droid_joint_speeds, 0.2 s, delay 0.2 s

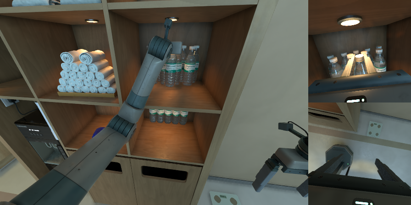R joints -21 114 20 138 -77 72 -125, 384 -385 1073, 0 0 -100, 0 -100 0, 128. L joints 75 -7 -24 88 -1 -73 22, 853 -23 1471, 98 -21 -1, -21 -98 0, 31. Torso joints 756. Base. Head 6 29. Camera 148 6 1508, 87 9 -48, 10 -99 0

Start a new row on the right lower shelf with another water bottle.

[0.00, 0.00, 0.00, -0.01, 0.01, 0.00, -0.01, 0.00, -0.02, 0.02, -0.05, 0.20, 0.00, -0.17, 0.05, 0.82, -0.002, 0.000, 0.000, 0.00, 0.00, 0.00]
